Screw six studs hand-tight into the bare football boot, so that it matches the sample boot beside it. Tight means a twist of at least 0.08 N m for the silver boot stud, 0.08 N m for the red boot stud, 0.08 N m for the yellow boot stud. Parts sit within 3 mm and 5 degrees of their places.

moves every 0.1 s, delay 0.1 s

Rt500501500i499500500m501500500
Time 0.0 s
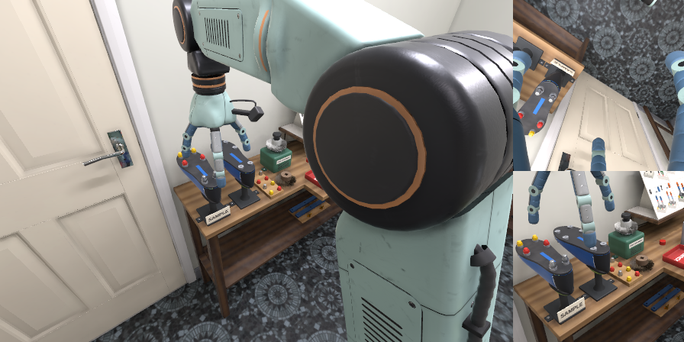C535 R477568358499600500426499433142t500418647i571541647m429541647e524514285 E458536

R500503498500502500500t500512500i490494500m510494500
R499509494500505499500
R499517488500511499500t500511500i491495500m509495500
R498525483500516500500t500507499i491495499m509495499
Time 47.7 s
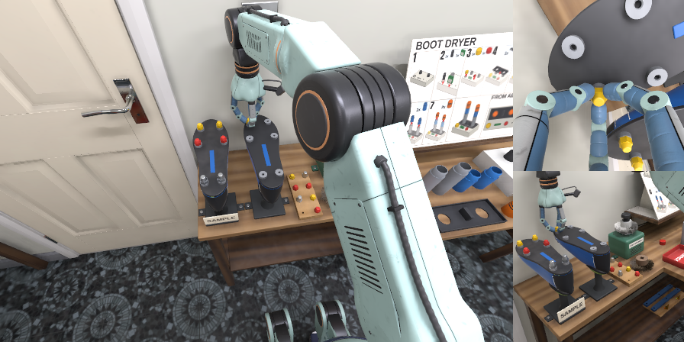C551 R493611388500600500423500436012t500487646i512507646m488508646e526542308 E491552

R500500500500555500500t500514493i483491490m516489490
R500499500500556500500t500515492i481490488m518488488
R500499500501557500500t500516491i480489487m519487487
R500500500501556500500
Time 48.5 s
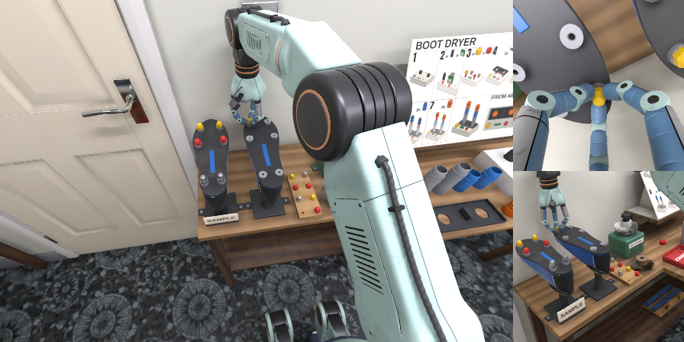C551 R493611388500600500443500582011t500487646i512507646m489507646e526542308 E491552

R500499500501556500500
R500499500501557500500
R500499501501552500500
R499499501501533500500i477494487m515485488
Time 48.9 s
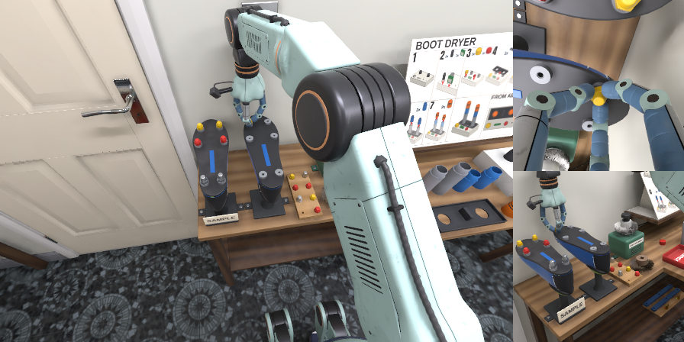C551 R493611388500600500523500597011t500487646i514504646m491509645e526542308 E491552

R499499501
R499499501500502501500i475497487m512482488
hold
hold
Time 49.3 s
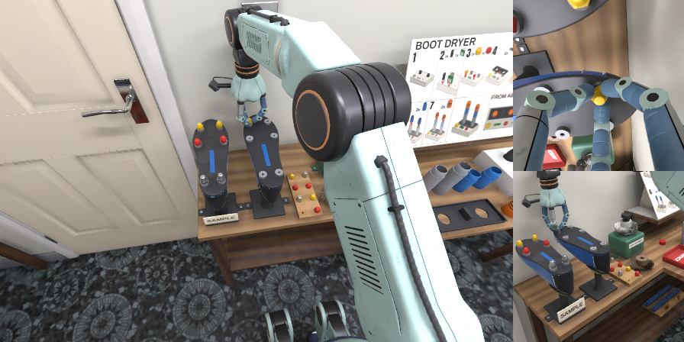C551 R493611387500600500550500586012t500486646i515503646m492510645e526542308 E491552

Rt500513494i482495491m511489492
Rt500504498i493499497m503495497
Rt500499500i501501500m499500500
Rt500497500i502502500m497501500
Rt500497500i503502500m497501500
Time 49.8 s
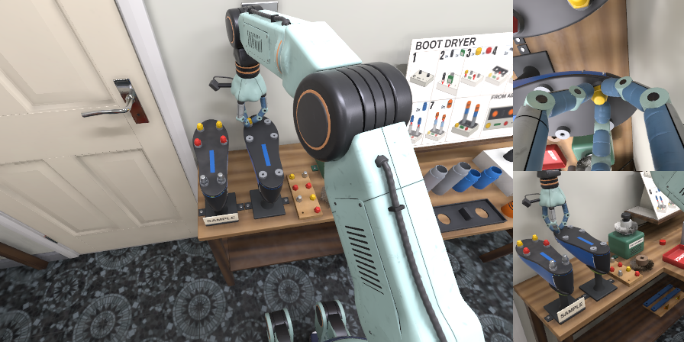C551 R493611387500600500551500586014t500485646i516503646m491510645e526542308 E491552

hold
Rt500499499i501501500
hold
hold
Rm498500500
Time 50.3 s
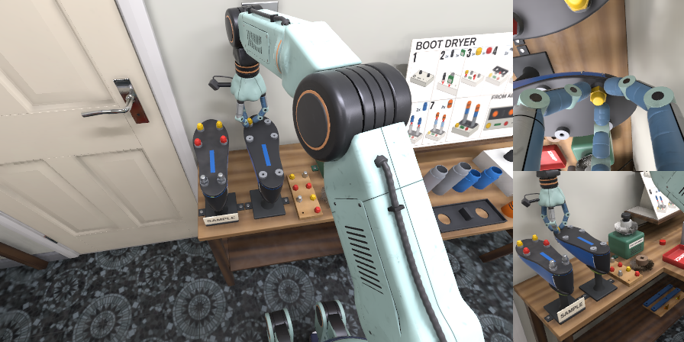C551 R493611388500600500551500586020t500482646i518505646m488512646e526542308 E491552

R500499500t500499500i499502500m496500500
R500492500t500499501i499504501m496499501
R501484500500498500500t500499501m496499501
R506476497500490500500
R512473493500479500500i500502500
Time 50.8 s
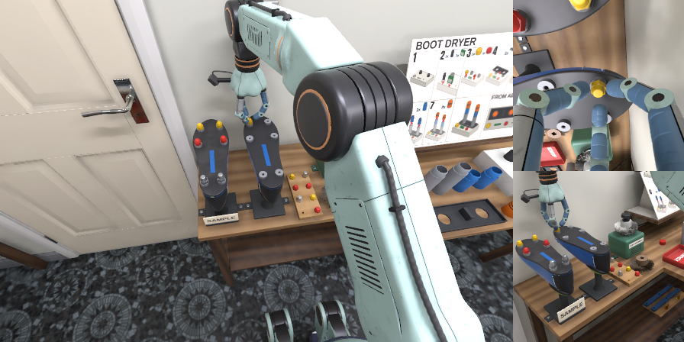C551 R493606388500600500548500588023t500481647i517509647m484510646e526542307 E491552

R519482488500466500500i500501500
R525494485499455499500
R527500484499451499500
R528501484499449500500
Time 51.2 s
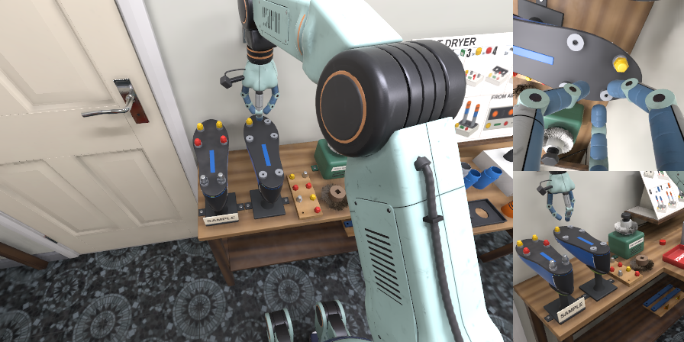C551 R502600382500600500495500600023t500481647i517510647m483510646e531534302 E491552

R527501484499450500500
R527501484500450500500
R527501484500449500500
R527501484499450499500
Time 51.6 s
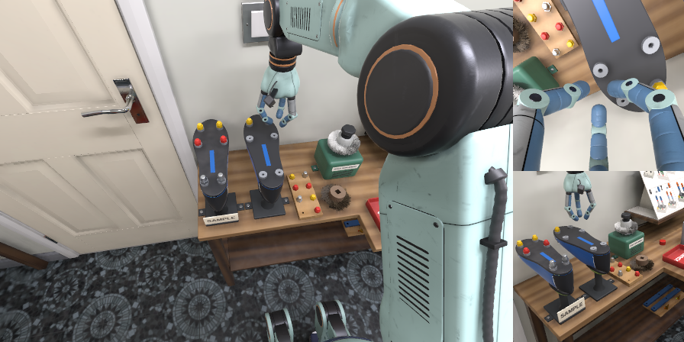C551 R514601375499600501428499569023t500481647i517510647m483510646e538525294 E491552

R528504484499450499500
R526510485499452499500
R521526487499459499500
R515542491500470500500
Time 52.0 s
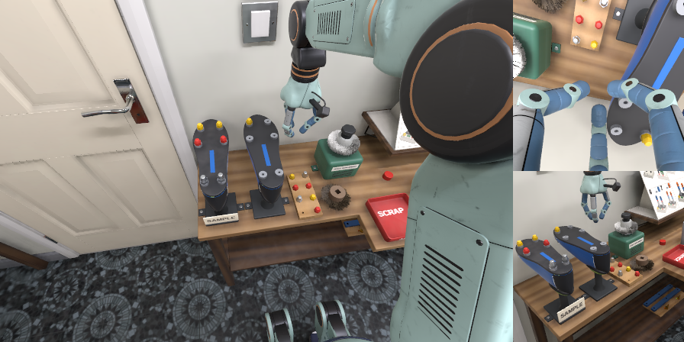C551 R525604369500600500400500504023t500481647i517510647m483510646e543519287 E491552

R509552495500483500500
R503554499
R500555500
R499551500
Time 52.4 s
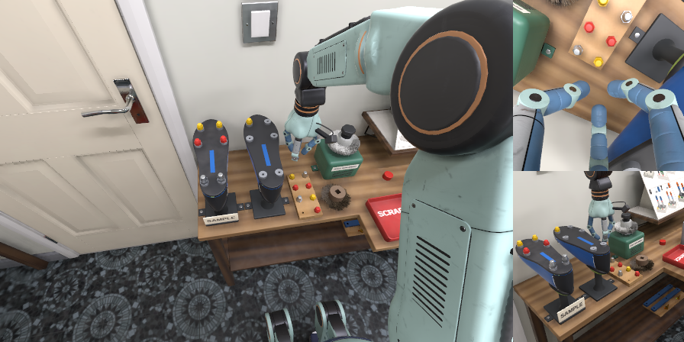C551 R529627367500600500401500483023t500481647i517510647m483510646e543522291 E491552

R500543500
R500533500
R500523500
R500515500
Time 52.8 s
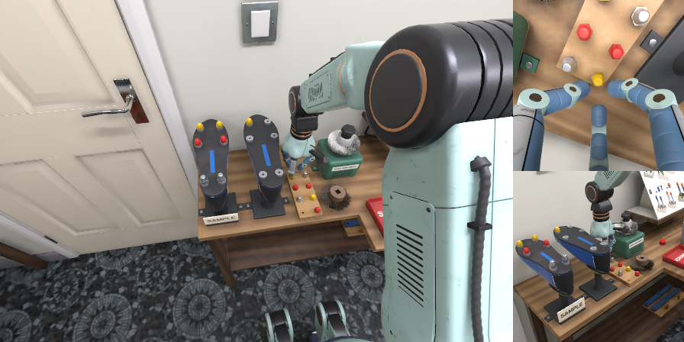C551 R529644367500600500401500483023t500481647i517510647m483510646e542528299 E491552

R500507500
hold
hold
hold
R500505500
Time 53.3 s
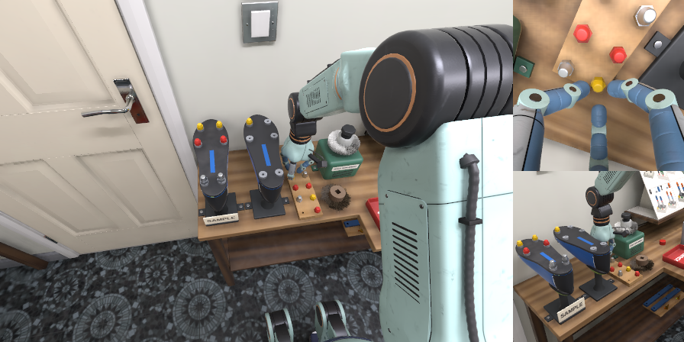C551 R529647367500600500401500483023t500481647i517510647m483510646e541530300 E491552

R501510500
R501512500
R500511500
R500509500
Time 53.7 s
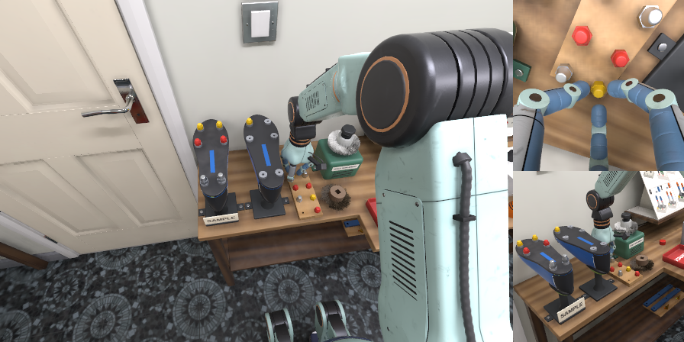C551 R529650367500600500401500483023t500481647i517510647m483510646e541531302 E491552

R500507500
R500504500
hold
hold
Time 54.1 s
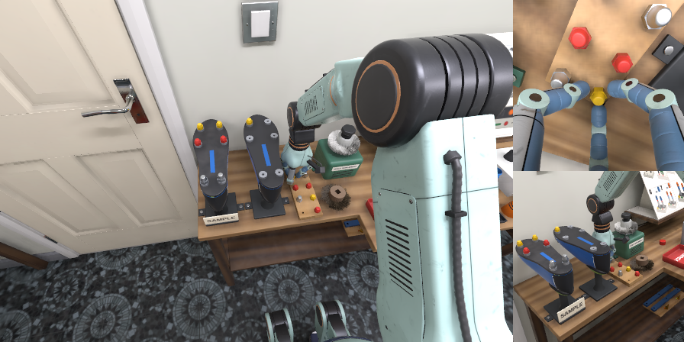C551 R529653367500600500401500483023t500481647i517510647m483510646e541533303 E491552

Rt500505500i496498500m504497500
hold
Rt500505500i495498500
Rt500505500i495498500m504497500
Rt500501500i495497500m500499500
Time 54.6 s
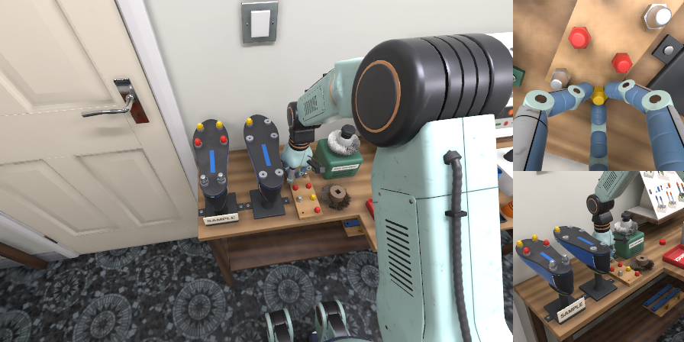C551 R529653367500600500401500483016t500485647i514508647m486508647e541533303 E491552

Rt500503498i496498498m504497498
Rt500507496i491495495m509494495
Rt500512494i487492491m515492491
hold
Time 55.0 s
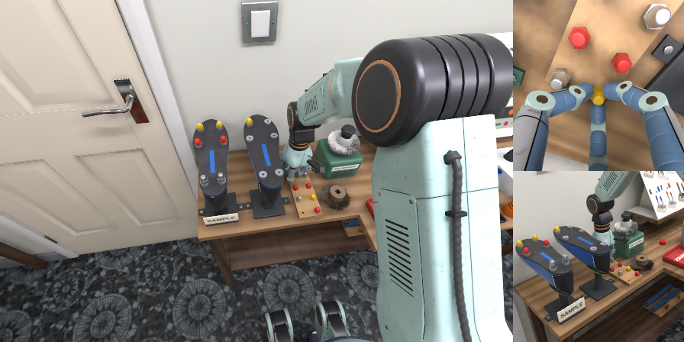C551 R529653367500600500401500483013t500486647i512507647m487507647e541533303 E491552

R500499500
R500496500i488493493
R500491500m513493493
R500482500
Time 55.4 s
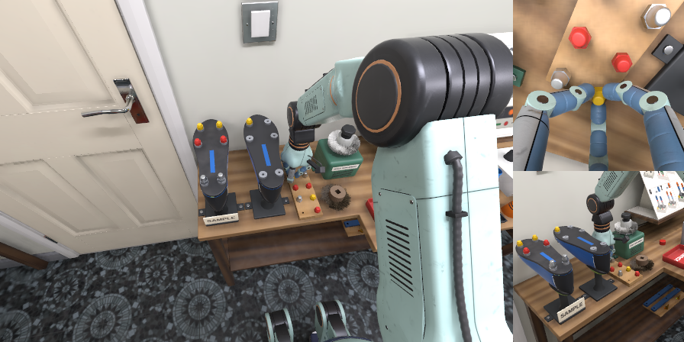C551 R529653367500600500401500483012t500486646i512507646m488507646e541532303 E491552

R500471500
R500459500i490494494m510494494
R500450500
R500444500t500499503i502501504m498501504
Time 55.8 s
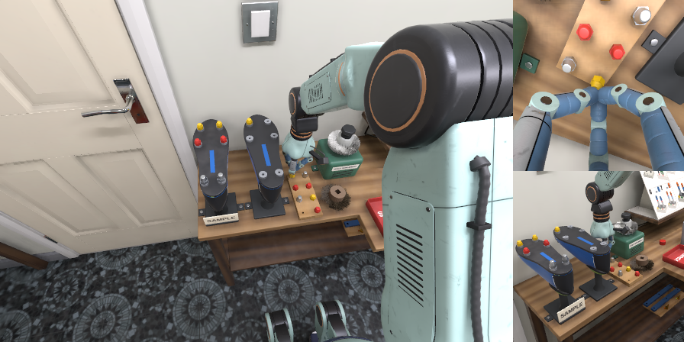C551 R529641367500600500401500483000t500492644i506503643m494504643e542527297 E491552

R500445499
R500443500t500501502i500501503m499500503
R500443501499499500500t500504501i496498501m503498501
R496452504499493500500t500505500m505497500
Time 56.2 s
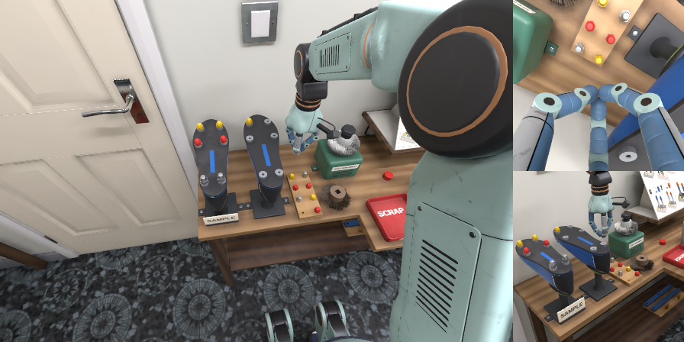C551 R529616367500600501401500483003t500491647i508504647m492505647e544520288 E491552

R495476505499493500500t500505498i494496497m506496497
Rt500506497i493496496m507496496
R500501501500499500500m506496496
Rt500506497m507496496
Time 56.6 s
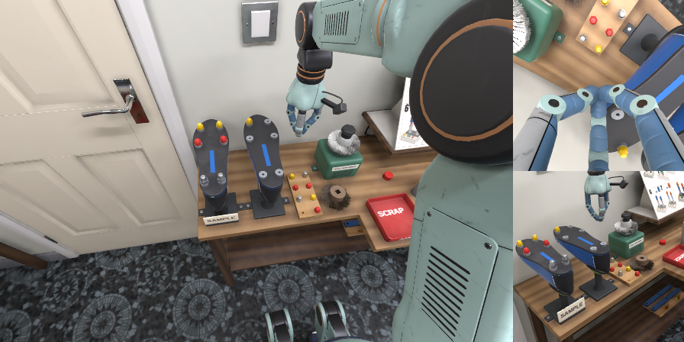C551 R528604368500600500403500476000t500493647i506504648m493504647e544519286 E491552

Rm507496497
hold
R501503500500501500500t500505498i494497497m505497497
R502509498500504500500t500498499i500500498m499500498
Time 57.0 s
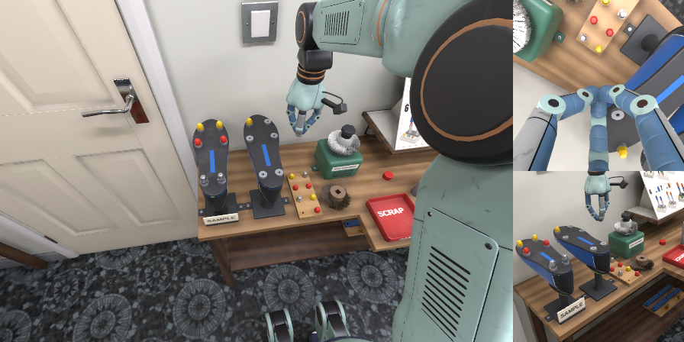C551 R528604368500600500403500476000t500493647i506504648m494504648e544518286 E491552

R502519497500505500500t500490499i508504499m492504499
R502532497500505500500t500487499i511506499m490506499
R502543498
R501549499500501500500t500495500
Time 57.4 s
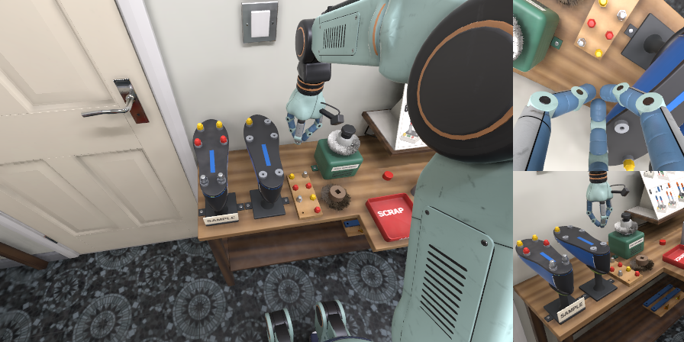C551 R528612368500600500402500482011t500485646i511506646m489506646e544519287 E491552

R500550500
R500549500
R500544500
R500536500
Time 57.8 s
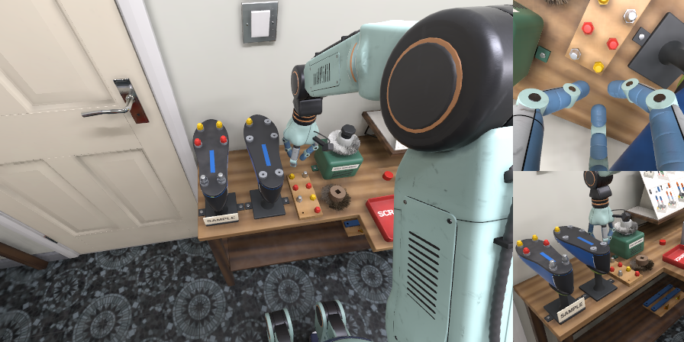C551 R529633367500600500401500483024t500480646i517510647m483510646e542525295 E491552

R500527500
R500518500
R500511500
hold
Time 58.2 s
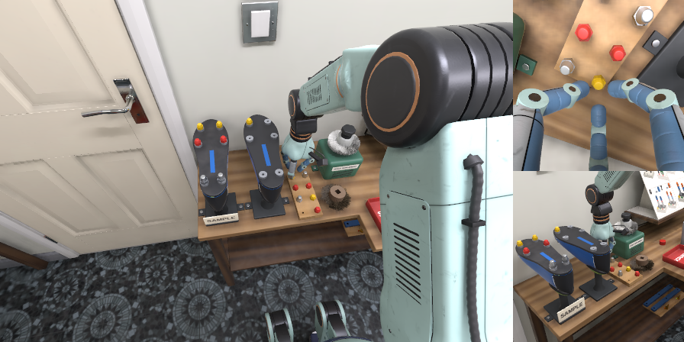C551 R529646367500600500401500483024t500480646i517510647m483510646e541529300 E491552

hold
hold
R500505500
R500510501
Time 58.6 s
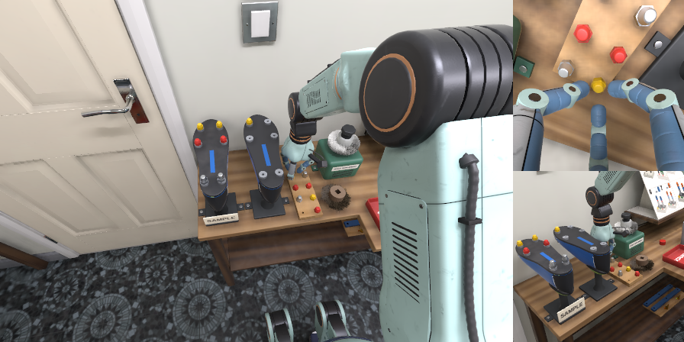C551 R529647367500600500401500483024t500480646i517510647m483510646e541530300 E491552

R499512501
R499511500
R500510500
R500508500
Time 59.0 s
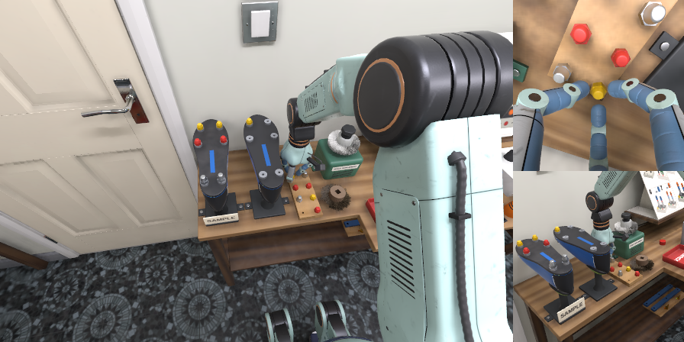C551 R528652367500600500401500483024t500480646i517510647m483510646e541532303 E491552

R500504500
hold
hold
Rt500505500i496498500m504498500
hold
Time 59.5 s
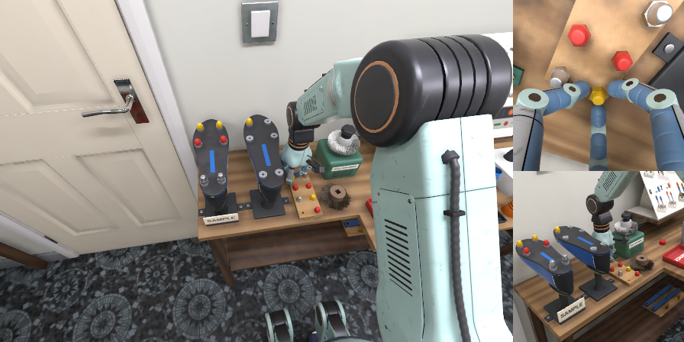C551 R528654367500600500401500483024t500480646i517510646m483510646e541533304 E491552

Rt500505500
Rt500505500i496498500m504498500
Rt500499500i496498500m500499500
Rt500501500i500499500m500499500
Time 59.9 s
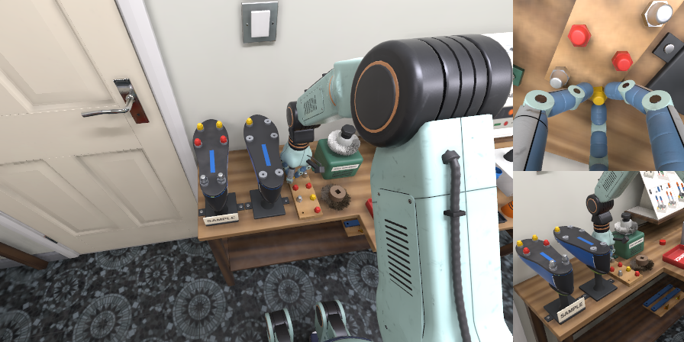C551 R529653367500600500401500483016t500485647i514508647m486508647e541533303 E491552

Rt500505498i495497497m505496497
Rt500510495i491495494m511494494
Rt500512494i487493492m514492492
R500501500i488493493
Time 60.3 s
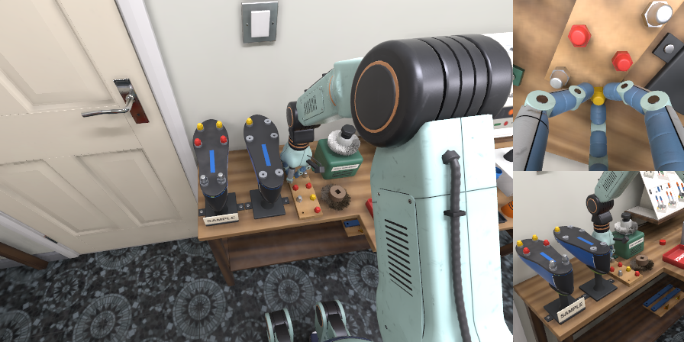C551 R529653367500600500401500483013t500486647i512507646m487507646e541533303 E491552

R500500500
R500499500
R500496500
R500491500
